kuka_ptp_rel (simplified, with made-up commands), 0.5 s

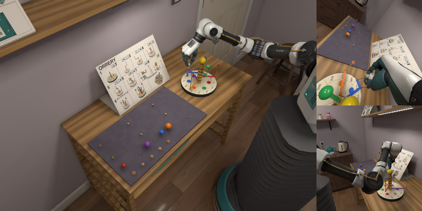R joints 26 54 94 71 -83 -24, 501 -453 988, 0 0 -100, 87 50 0, 3, tips 15 33 124, 16 58 125, 6 45 63, -10 43 56, -22 42 51. Torso joints 353. Base. Camera 706 677 1902, -2 -67 -75, -100 2 0

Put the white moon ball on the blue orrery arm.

GRIP(9.7)
SET_thumb({thumb_x -0.9, thumb_y -9.6, thumb_z 1.2})
SET_index({index_x -1.7, index_y 10.3, index_z 1.3})
SET_middle({middle_x 0.1, middle_y 0.0, middle_z 2.0})
SET_ring({ring_x 0.2, ring_y -2.4, ring_z 2.1})
